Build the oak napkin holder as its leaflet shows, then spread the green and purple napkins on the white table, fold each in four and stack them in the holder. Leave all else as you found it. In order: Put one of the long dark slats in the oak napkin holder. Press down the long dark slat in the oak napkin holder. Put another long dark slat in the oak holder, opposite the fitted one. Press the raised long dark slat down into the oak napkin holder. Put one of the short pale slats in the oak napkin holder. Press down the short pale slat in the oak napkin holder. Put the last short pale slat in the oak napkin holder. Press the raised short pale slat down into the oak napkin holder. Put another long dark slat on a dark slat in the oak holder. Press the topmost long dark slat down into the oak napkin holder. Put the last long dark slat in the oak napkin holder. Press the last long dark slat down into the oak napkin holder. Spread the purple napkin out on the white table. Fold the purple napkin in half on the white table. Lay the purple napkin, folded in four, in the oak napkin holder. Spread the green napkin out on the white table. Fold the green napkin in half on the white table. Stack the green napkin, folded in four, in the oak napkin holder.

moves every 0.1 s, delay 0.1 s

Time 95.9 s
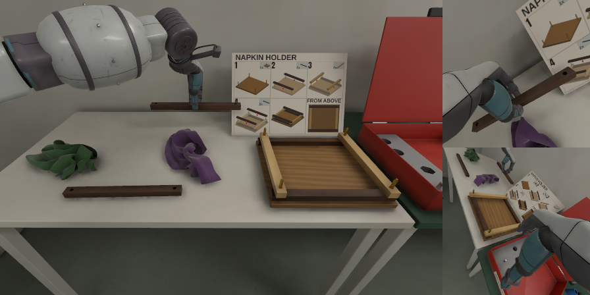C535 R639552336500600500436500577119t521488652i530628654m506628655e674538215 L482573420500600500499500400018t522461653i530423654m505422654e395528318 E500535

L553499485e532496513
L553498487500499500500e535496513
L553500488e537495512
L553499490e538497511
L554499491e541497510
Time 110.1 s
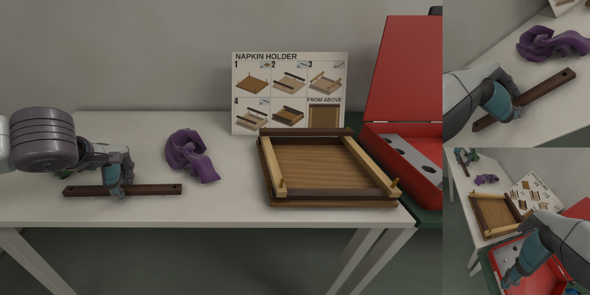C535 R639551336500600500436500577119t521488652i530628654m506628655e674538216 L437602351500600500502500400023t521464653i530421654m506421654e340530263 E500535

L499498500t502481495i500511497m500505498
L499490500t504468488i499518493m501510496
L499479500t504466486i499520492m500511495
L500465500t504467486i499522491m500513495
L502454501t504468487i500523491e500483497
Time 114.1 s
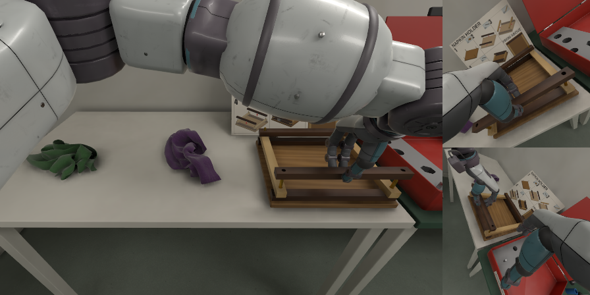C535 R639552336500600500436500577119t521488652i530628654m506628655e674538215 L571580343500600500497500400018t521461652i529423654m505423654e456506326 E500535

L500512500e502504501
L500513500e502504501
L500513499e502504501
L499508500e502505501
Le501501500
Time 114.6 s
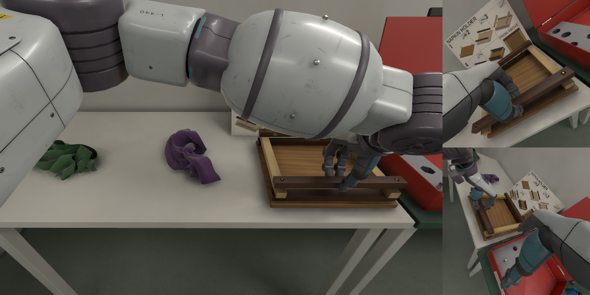C535 R639552336500600500436500577119t521488652i530628654m506628655e674538215 L571587343500600500497500400018t521461652i529423654m505423654e457509327 E500535

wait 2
Lt501480494i500514496m501508497
L500499500t500493498i500505499m500503499
L500494500t500501500i500499500m500499500
L500488500
L499484500500505500500i500499500m500499500
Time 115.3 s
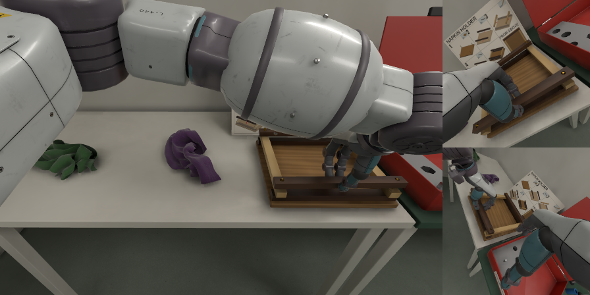C535 R639552336500600500436500577119t521488652i530628654m506628655e674538215 L571586343500600500497500400020t522462653i529422655m505422654e457509326 E500535

L499485500500510501500t500501500m500499500
L499491500500514500500t500504500i500496500m500496500
L500497501500517500500t500508500i500492500m500492500
L500500501499518500500t500511500i500489500m500490500e481502501
L500500501499518500500t500512500i500488500m500488500
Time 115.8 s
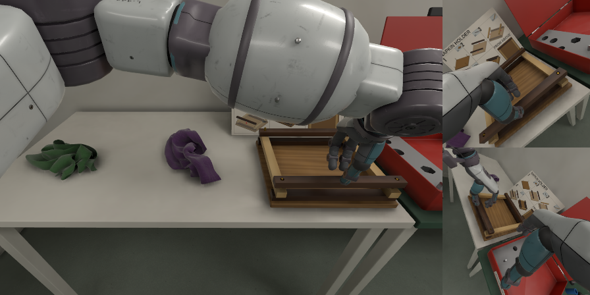C535 R639552336500600500436500577119t521488652i530628654m506628655e674538216 L571580343500600501477500403028t521466653i529418654m505418654e451508327 E500535

L500500500500519499500t500512500i500488500m500488500
L499500500500519499500t500512500i500489500m500488500
L499500501499518499500t500512500i500489500m500489500
L500501501499518499500t500512500i500489500m500489500e484505500
Re500499500 L500501500500518500500t500512500i500488500m500489500
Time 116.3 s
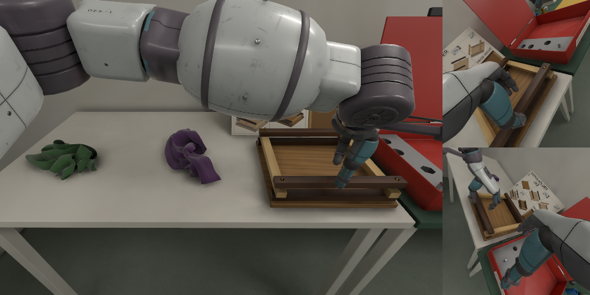C535 R639552336500600500436500577119t521488652i530628654m506628655e674538215 L571580344500600500445500417064t521484653i529400655m505399654e441511327 E500535

L500500501500518500500t500512500i500488500m500489500e487508501
L500498501499518499500t500511500i500489500m500489500
L499503500499518500500t500511500i500489500m500489500
L500499502500518499500t500511500i500490500m500489500
L500500501499519499500t500509500m500491500
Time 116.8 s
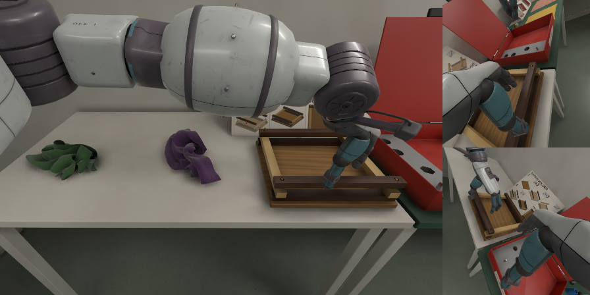C535 R639552336500600500436500577119t521488652i530628654m506628655e674538215 L571581344500600500420500440099t521502653i530381655m505382654e435515328 E500535

L500500500499519500500i500497500e493510501
L500500501500518500500i500499500
L500500500500518500500
L500501501499518500500
L500500501499516500500
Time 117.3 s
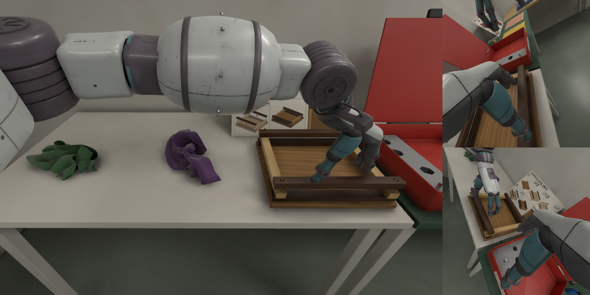C535 R639553336500600500436500577119t521488652i530628654m506628655e674539216 L571581344500600500404500472117t521511653i530374655m505374654e432522329 E500535

L500501501500514500500
L500504500500510500500
L500508499500506500500
L500511500e501506501
L500513500e501505501
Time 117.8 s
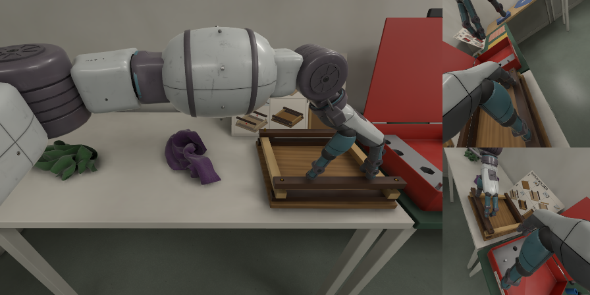C535 R639553336500600500436500577119t521488652i530628654m506628655e674538215 L571583344500600500400500494117t521511653i530374655m505374654e433530330 E500535

L499515500e501506501
L499517500e499505500
L500518501
L500521501t501499500
L499522501t501498501i501501500
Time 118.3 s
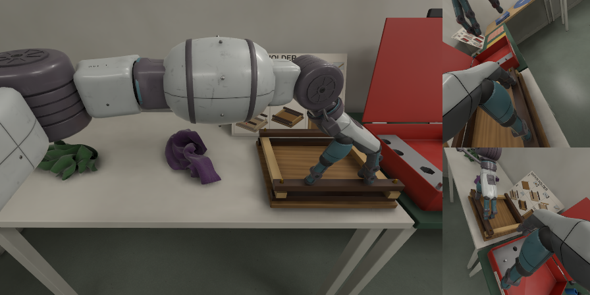C535 R639552337500600500436500577119t521488652i530628654m506628655e674539216 L571587345501600501400501495118t521512652i529373654m505374654e433531330 E500535

hold
Lt502497501
Lt502497501
L499520501t503497501i502501501m501499500
L499510501t503499501i502500501m501498500
